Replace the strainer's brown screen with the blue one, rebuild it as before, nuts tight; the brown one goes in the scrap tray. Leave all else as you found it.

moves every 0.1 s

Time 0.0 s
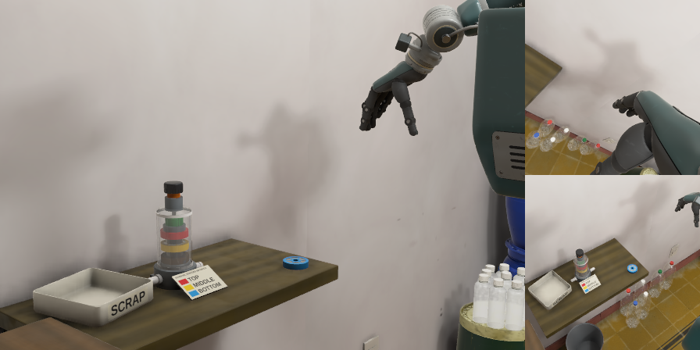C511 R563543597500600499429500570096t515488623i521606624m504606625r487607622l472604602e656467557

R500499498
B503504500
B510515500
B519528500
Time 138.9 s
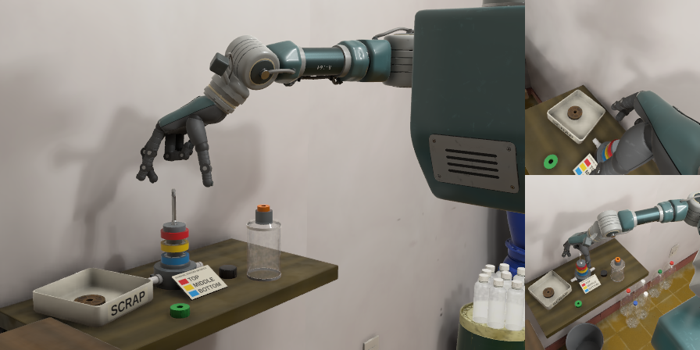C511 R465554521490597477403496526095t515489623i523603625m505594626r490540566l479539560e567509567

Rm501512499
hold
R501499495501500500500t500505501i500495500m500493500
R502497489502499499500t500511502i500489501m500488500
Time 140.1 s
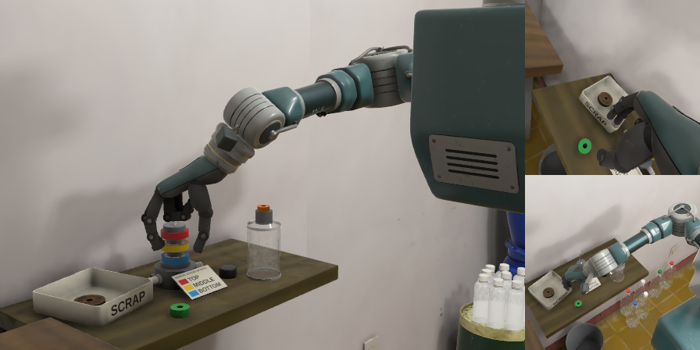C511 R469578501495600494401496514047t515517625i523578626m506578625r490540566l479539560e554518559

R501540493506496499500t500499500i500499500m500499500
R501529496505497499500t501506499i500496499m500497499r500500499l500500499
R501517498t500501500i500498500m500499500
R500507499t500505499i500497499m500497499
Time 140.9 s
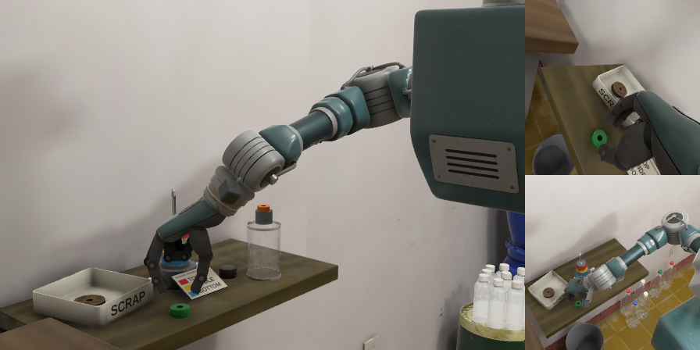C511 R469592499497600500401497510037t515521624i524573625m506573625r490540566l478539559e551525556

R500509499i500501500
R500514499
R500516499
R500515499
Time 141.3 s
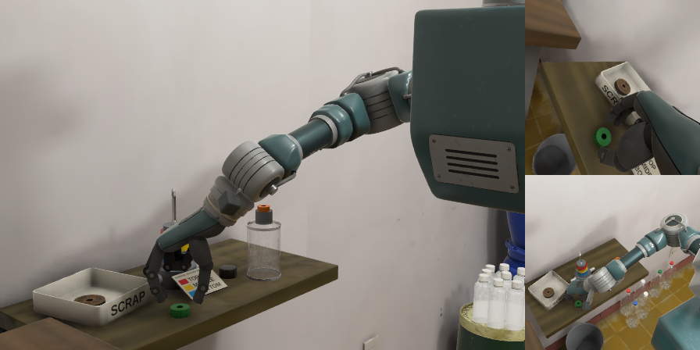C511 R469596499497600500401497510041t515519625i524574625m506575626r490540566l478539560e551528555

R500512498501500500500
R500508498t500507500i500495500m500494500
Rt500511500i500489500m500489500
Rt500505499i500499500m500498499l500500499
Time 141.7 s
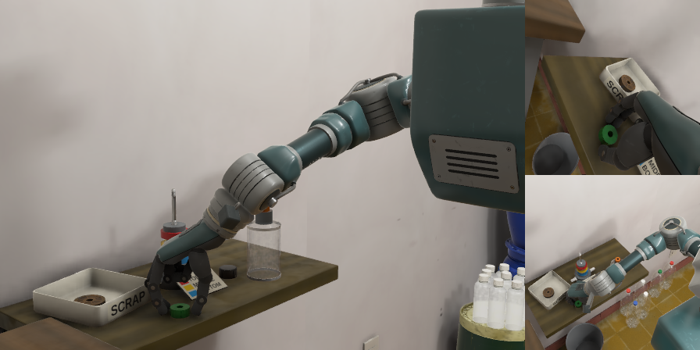C511 R469600499497600501401497510031t515524625i524570625m506570626r490540566l478539560e551530555

R500500499t501511497i499495499m500495498r500500498l501501498
Rt501517495i499493498m500492497r500500497l501500497
Rl501501497
Rr500500497
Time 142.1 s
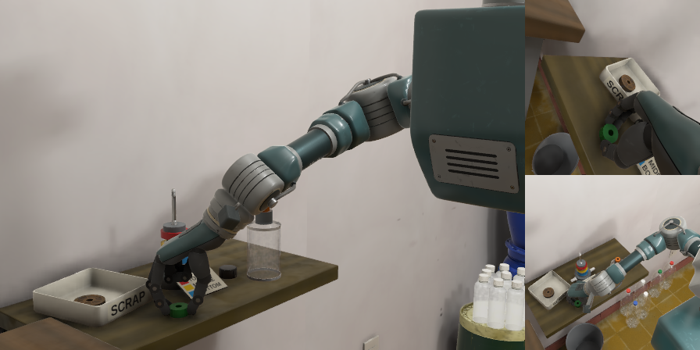C511 R469600499497600501401497510022t515530623i524567625m507567625r490540564l479539557e551530555

Rm499492497r500500497l501500498
Rl500500498
R500494499r500500497l500500498
R500484500
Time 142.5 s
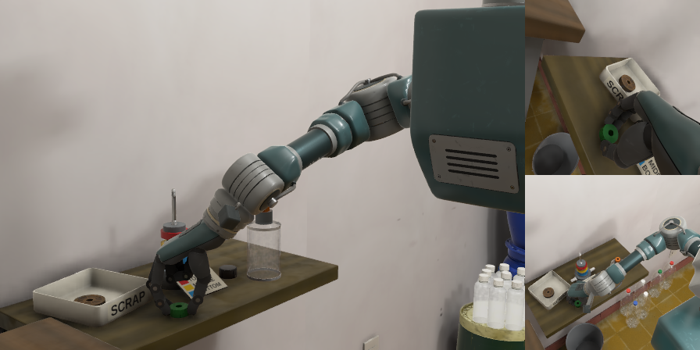C511 R469600499497600501401497510022t515529624i524566625m506567625r490540561l479540555e551530555

R499470502t501512497i499495499m500494498r500501497l500501498
R499457505l500501498
R498448510r500501498l500501498
R497445517500499500500r500501498l500501498
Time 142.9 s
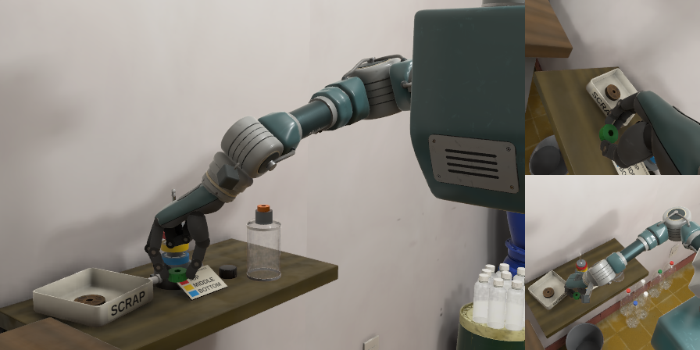C511 R468584502496600501401496510023t515529624i524567625m506567625r490541558l478541552e552519558

R495448524500497500500
R494451531499495500500
R493456537499495499500r499501499
R493461543500495500500
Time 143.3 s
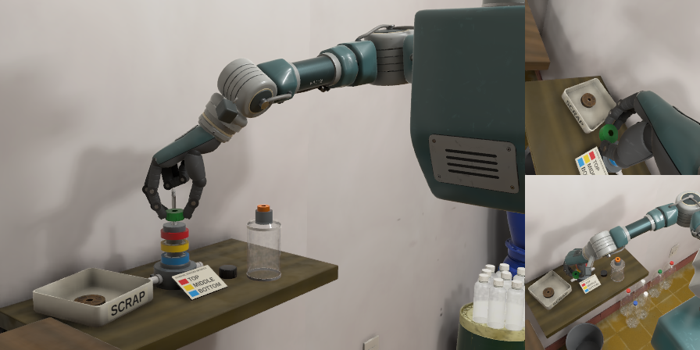C511 R466564514497600500400497505023t515529624i524567625m506567625r490542556l478542551e559506563

R492468545500494500500
R492475546500493500500
R493486538500493500500r500501500
R496502524501495500500t501515496i499494499m500493498
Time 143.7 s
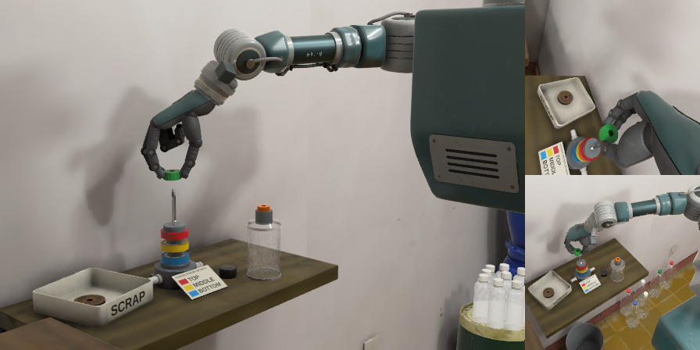C511 R463553533497600499400497495023t515529624i524567625m506567625r490542556l478542551e566502566

R498510511501497500500t502517495i499493498m500492497
R499508503
R500502499i499491498m500490497
Rt501514496i499493498m500491497
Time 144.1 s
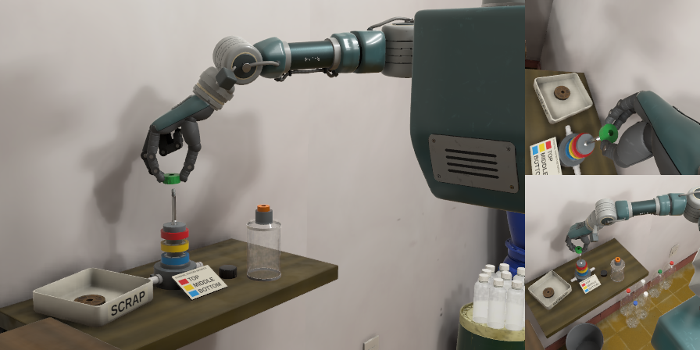C511 R462556536497600500400497492022t515530624i524567625m506567625r490543556l478542551e566504566

Rt501512497m500492498
hold
Ri499494499m500493498
R501502498
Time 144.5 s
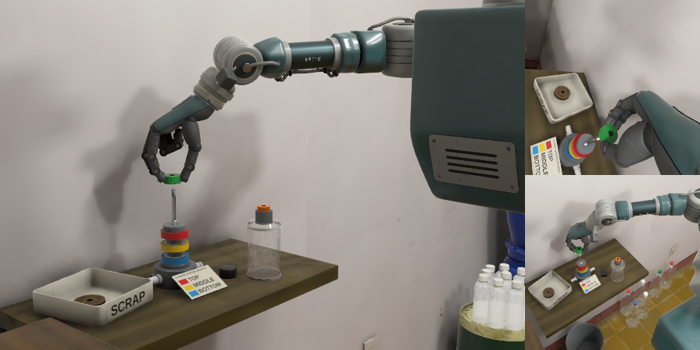C511 R462556536497600500400497493022t515529624i523566625m506567625r490543556l478542551e566504566

R502504497
R502505497
R501505498
R501506499
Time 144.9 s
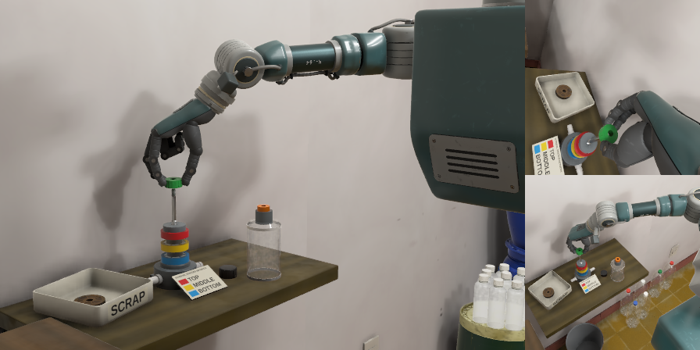C511 R463558536497600500400497493022t515529624i523566625m506567625r490543556l478542551e566505566

R500506499
R500506498
R500504498
hold
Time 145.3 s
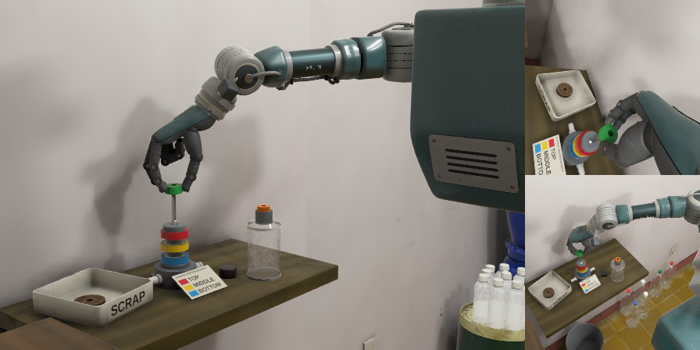C511 R463560536497600500400497493022t515529624i523566625m506567625r490543556l478542551e566506566

hold
R500508498
R500517498
R501526499
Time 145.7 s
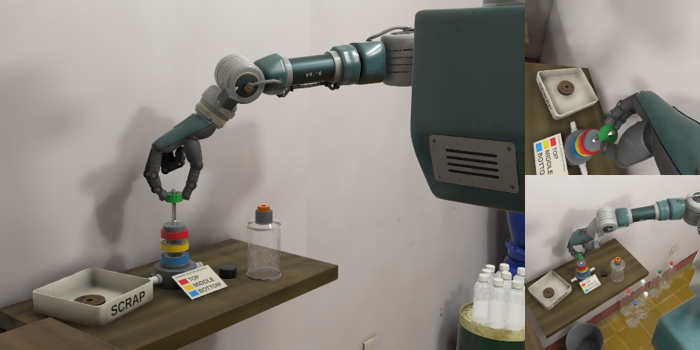C511 R463565536497600500400497493022t515529624i523566625m506567625r490543556l478542551e566508566

R501527499
R500522498
R500515498
R500507498
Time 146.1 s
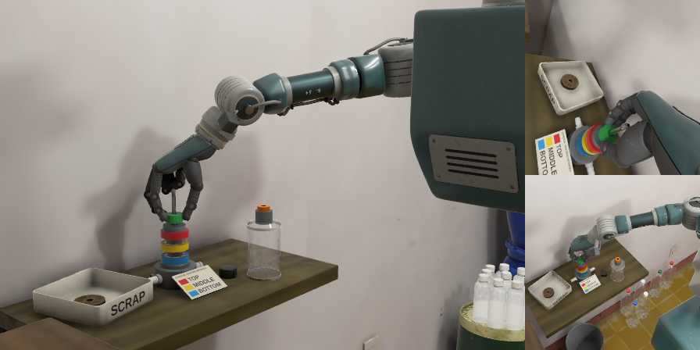C511 R462573536496600500400496493022t515529624i523566625m506567625r490543556l478542551e566513566

hold
Rt501515496i499493498m500492497
Rt501517495i499492498m500491497
R501502498500502499500t501519494m500490496
R501501498500512499500
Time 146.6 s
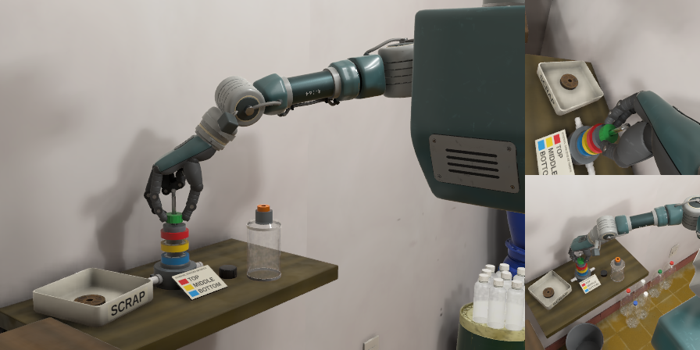C511 R462573536496600500400496495022t515530624i524566625m506567625r490543556l478542551e566513566

R501501498500524499500
R501501497500537500500e487506493
R500501497501548500500
R500501497501555500500
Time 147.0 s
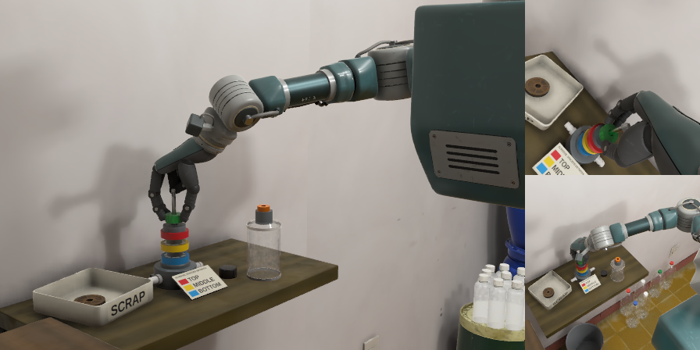C511 R462573535497600501413497549022t514530624i524566625m507567625r490543556l478542551e561514563

R500501497501557501500
R500501497501547501500
R500500498501533500500
R501500498500523499500
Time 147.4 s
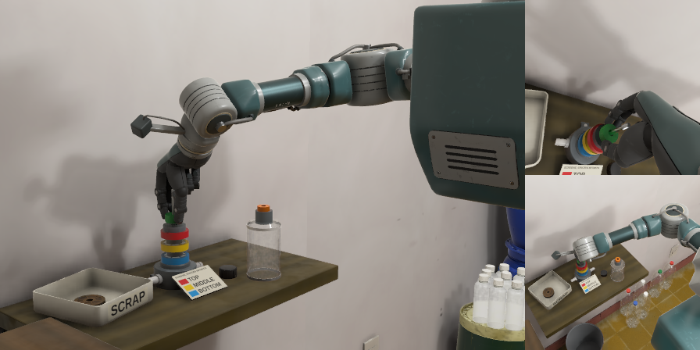C511 R462573535498600503454496589022t514530624i524566625m507567625r490543556l478542551e548516554

R501500498500520500500t504518494i499491497m499489496
R501500498500520500500
R501500498501520500500
R500500498501524500500
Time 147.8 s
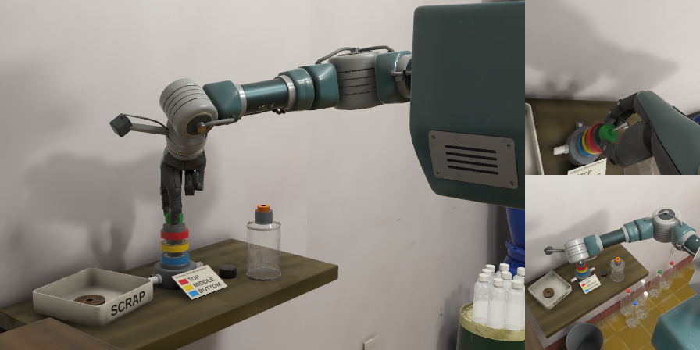C511 R462573535499600504481496598022t516530624i524566625m506567625r490543556l478542551e542517549

R500500498500529500500
R500498498500523500500e484500482
R500495498
R501495499500502500500
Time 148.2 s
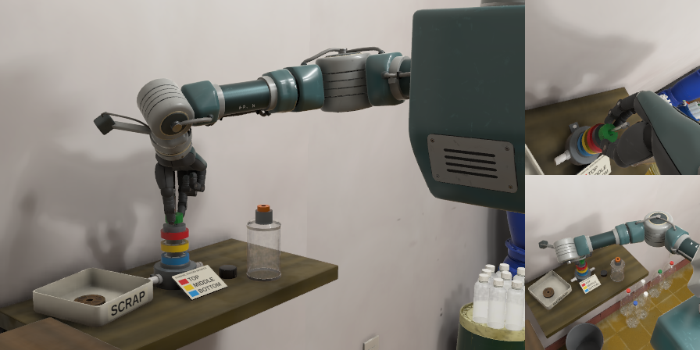C511 R462573535501600504507496600022t516531624i524567625m506567625r490543556l478542551e536517543

R501495499
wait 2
R500497500t500510497i499494498m500493497
R500499501t500502500i500499500m500499500
Rt500499500i500501500m500501500
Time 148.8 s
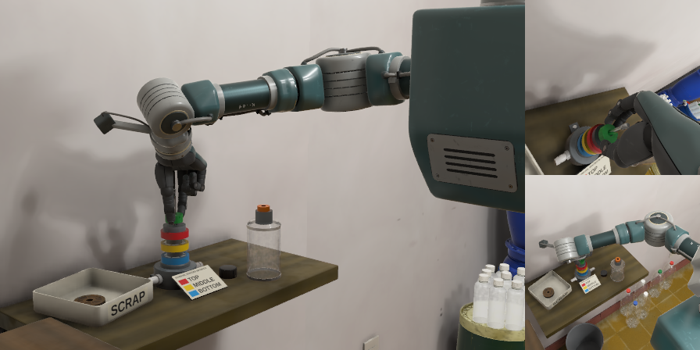C511 R462573535500600503507497600023t516529624i524567625m506567625r490543556l478542551e536517543

R501499501i500502500m500502500
R499500507499500500500t500499500i500503500m500502500
R498501512t500502499i500501500m500500499
R498501513498500500500t501499499i500504500m500504500
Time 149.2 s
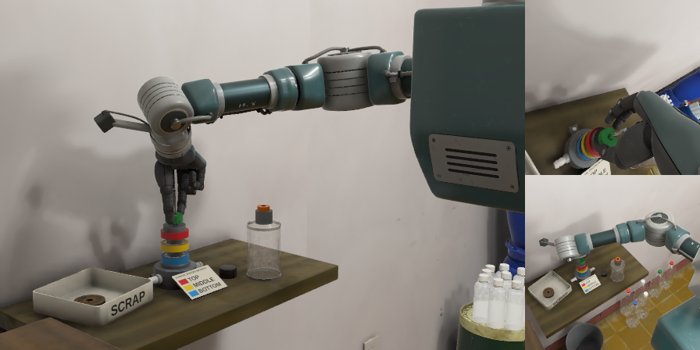C511 R461573537500600502506498600033t515522625i524569625m506569625r490543556l478542551e536517543

R498501511498500500500t501502499i500503500m500503500r500499502l500499501
R498501510498501500500t501498499i500508500m500508500r500497503l500499504
R498502510498501500500t500503499i500504500m500503500r500498506l500499503
R499502510498500500500t499499499i499508500m500508500r500500504l501499505
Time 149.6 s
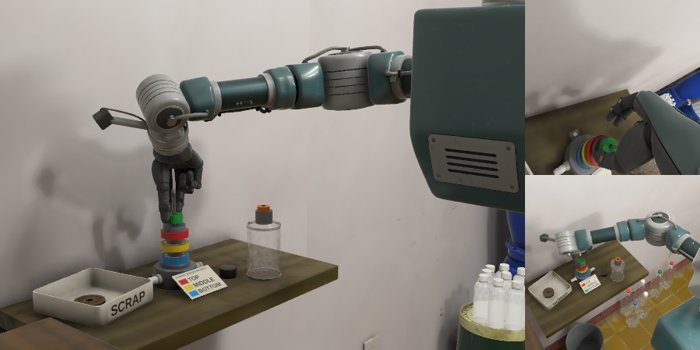C511 R460573541500600499507501600048t516513624i524576625m506575625r490541559l478541554e537517544

R500502510498500500500t499503499i499503500m500503500r500500503
R501501510498500500500t497500499i500507500m500507500r500500502l500500503
R502501510497500500500t497503500i500503500m500503500r500500502l500500502
R502502510497500500500t495500500i500506500m500507500r500500502l500500502
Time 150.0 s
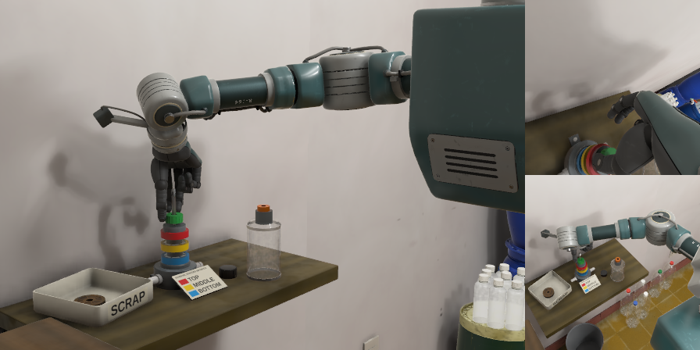C511 R459574544500600495507505600058t518508624i524582625m506581625r490541563l478540558e538517545

R503502511498500500500t494502500i500503500m500503500r500500502
R507501514t493498500i500506500m500506500r500500502
R513501517t493500500i500502500m500502500l501499501
R519502511t492498500i500504500m500504500r500499501
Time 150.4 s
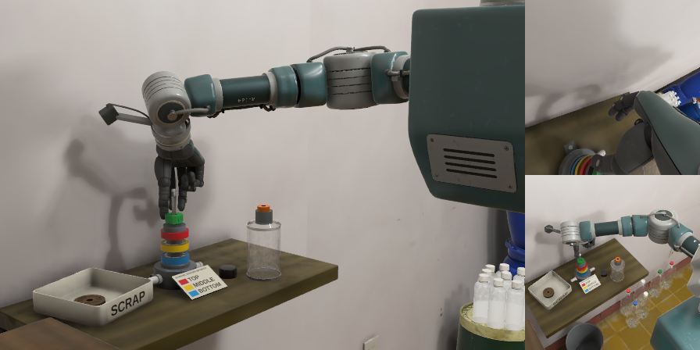C511 R460574550499600494508507600066t520506624i524587625m506587625r490541565l478540559e540517548

R523502500t490498500
R519501488t493496499
R510501481t497495500
R499501478t503498500
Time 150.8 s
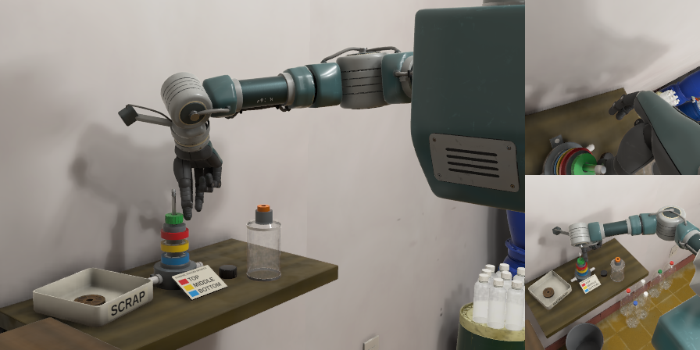C511 R467574549499600494507506600069t510505624i524589625m506589625r490540566l479539560e545517552

R490501480t505500500
R484500488t505501500
R481499497t506501500
R483499508
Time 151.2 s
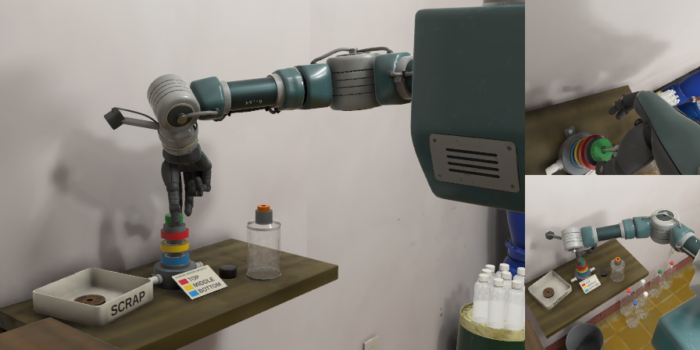C511 R462575542500600493506507600073t511501624i524589625m506589625r490540566l479539560e540517547

R488499517t507504501
R498499522t504505501
R508499521t501506501
R517499514t498506501
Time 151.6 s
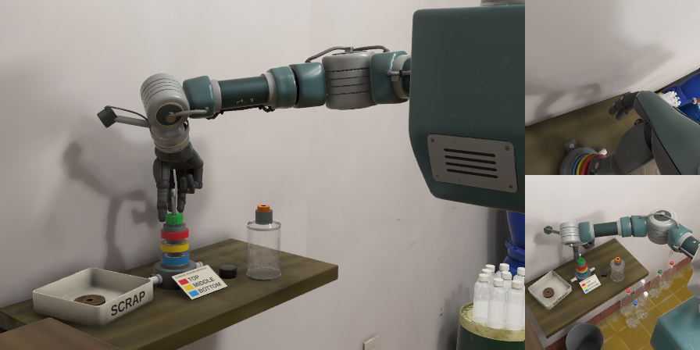C511 R459575549500600493507507600071t521503625i524589625m506589625r490540566l479539560e539517547

R521500505
R520500493t492502500e514506512
R515500484t493499499
R504500478t495497499
